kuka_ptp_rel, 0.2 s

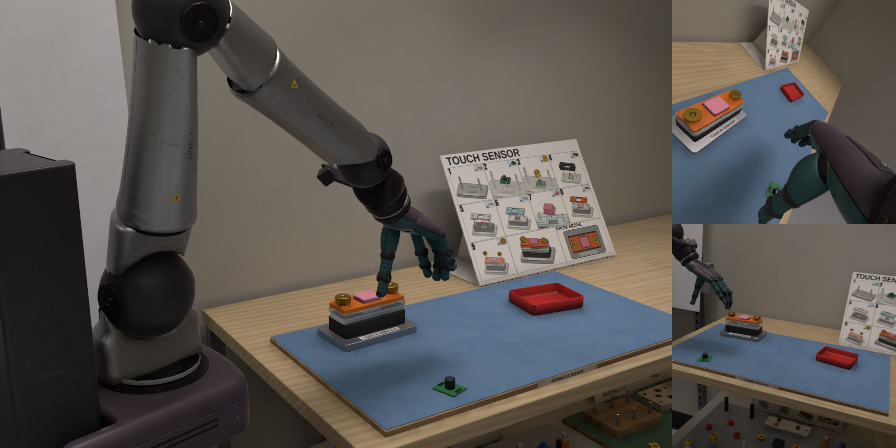R joints 87 17 78 123 -25 19 6, 469 -76 171, 0 0 -100, 100 0 0, 96, tips 15 -12 123, 21 106 124, 4 106 125, -13 107 122, -28 104 102. Torso joints 688. Base. Camera -401 -806 571, 68 69 -26, 71 -70 -1

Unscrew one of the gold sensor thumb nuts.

PTP_REL {A1 0.29, A2 -0.04, A3 0.26, A4 0.08, A5 0.09, A6 -0.02, A7 -0.08}
SET_base({forward 15.0, left 8.6, turn_left 3.13})
